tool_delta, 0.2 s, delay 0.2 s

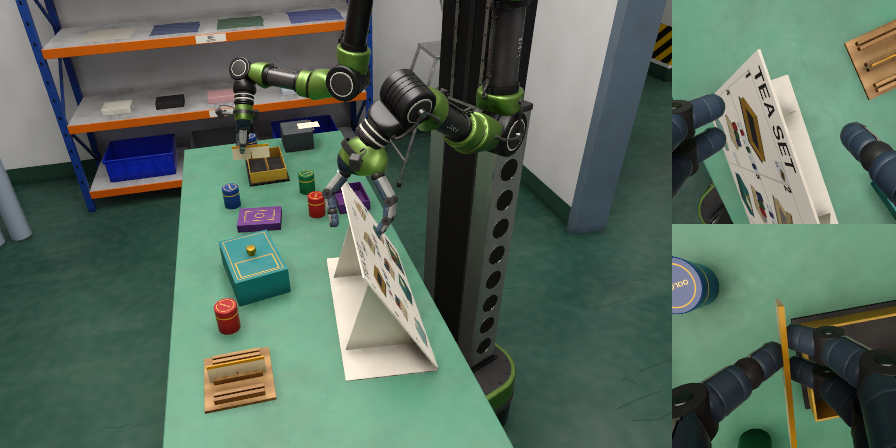R -331 715 1565, -18 98 7, -14 -9 99, 0, tips 0 -7 145, 12 8 146, -12 7 147. L 16 531 822, -11 92 -37, -95 1 30, 72, tips 0 45 145, 12 -44 147, -12 -44 147. Base. Camera 867, -2 54 84, 100 5 0

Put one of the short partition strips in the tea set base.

R499499499499500500500t500514493i500490496m500488494 L500499501500500500501t500501500i500500500m500500500 B477464450
